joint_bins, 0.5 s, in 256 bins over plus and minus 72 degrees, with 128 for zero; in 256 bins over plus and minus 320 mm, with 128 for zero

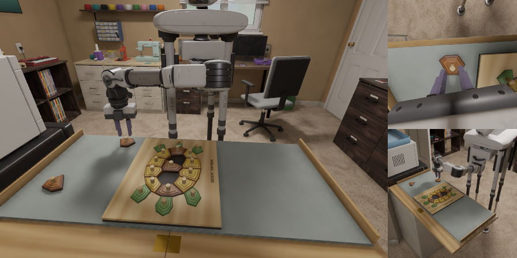R joints -1 106 88 120 74 84 -115, 442 -362 62, 0 0 -100, 6 100 0, 29. Torso joints 512. Base. Camera 1147 -193 449, -86 14 -48, 16 99 1

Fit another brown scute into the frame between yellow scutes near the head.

128 126 132 129 132 125 127 66 128 128 128 128
